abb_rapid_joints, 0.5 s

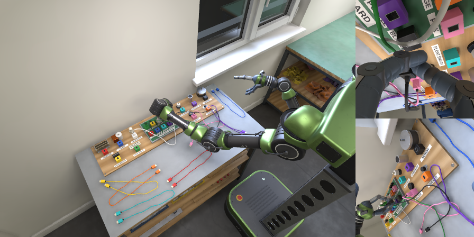R joints -7 -3 136 40 -49 143, 562 -69 1024, 69 37 -62, -44 -46 -77, 126, tips 0 -75 145, 12 74 146, -12 74 146. L joints 24 45 60 49 -88 142, 699 360 893, -10 -40 -91, 88 -46 11, 0, tips 0 4 143, 12 5 143, -12 -20 149. Torso joints 537. Base. Camera -48 812 1995, 51 -33 -79, -56 -83 -2
T_ROB_R: MoveAbsJ [-6.7,-2.6,135.8,39.9,-49.3,143.0], vmax, fine, tool0;
T_ROB_R: g_MoveTo 126.1;
T_ROB_R: Set_thumb [0.0,-75.3,145.3];
T_ROB_R: Set_index [11.5,73.8,146.4];
T_ROB_R: Set_middle [-11.5,74.1,146.4];
T_ROB_L: MoveAbsJ [24.4,44.9,59.7,48.9,-88.1,141.6], vmax, fine, tool0;
T_ROB_L: g_MoveTo 0.0;
T_ROB_L: Set_thumb [0.0,4.2,142.7];
T_ROB_L: Set_index [11.5,4.8,142.7];
T_ROB_L: Set_middle [-11.5,-19.6,148.8];
Set_torso [537.0];
Set_base [0.0,0.0,0.0];

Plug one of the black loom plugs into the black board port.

T_ROB_R: MoveAbsJ [-6.7,-2.6,135.9,39.9,-49.3,143.1], vmax, fine, tool0;
T_ROB_R: Set_thumb [0.0,-75.1,145.1];
T_ROB_R: Set_index [11.5,73.8,146.5];
T_ROB_R: Set_middle [-11.5,73.6,146.6];
T_ROB_L: MoveAbsJ [23.8,53.5,39.8,48.7,-87.1,138.0], vmax, fine, tool0;
T_ROB_L: Set_thumb [0.0,-10.8,134.7];
T_ROB_L: Set_index [11.5,11.8,138.7];
T_ROB_L: Set_middle [-11.5,4.4,138.8];
